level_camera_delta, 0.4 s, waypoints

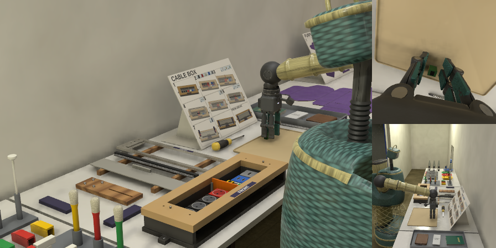R 313 662 1972, 1 100 -1, -55 0 -83, 37. Base. Camera 698, -1 30 95, 100 2 0

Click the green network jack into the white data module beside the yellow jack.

R500500500500500500463 B500500500
